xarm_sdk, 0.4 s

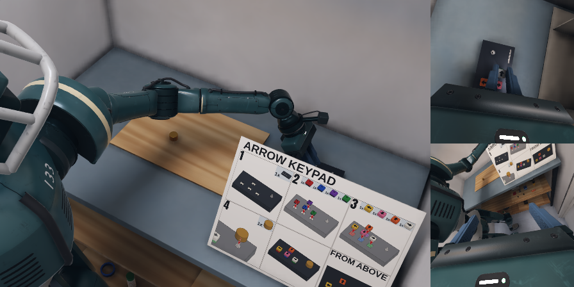R 344 -204 1179, -5 83 -55, 92 -17 -35, 110. L 520 579 873, 57 -9 -81, -17 -98 -1, 17. Base. Camera 491 -307 1852, -19 65 -73, 95 30 2
right.set_servo_cartesian([344.0, -204.4, 1179.3, -147.7, -49.6, 54.0])
right.set_gripper_position(850)
left.set_servo_cartesian([520.1, 579.0, 873.2, -179.4, -35.5, -10.3])
left.set_gripper_position(130)
base.move(0.0, 0.0, 0.0)

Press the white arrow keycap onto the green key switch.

right.set_servo_cartesian([343.7, -204.4, 1179.3, -147.7, -49.6, 54.0])
left.set_servo_cartesian([521.8, 579.7, 872.6, -179.1, -35.4, -10.6])
left.set_gripper_position(1)
base.move(0.0, -0.1, 0.0)
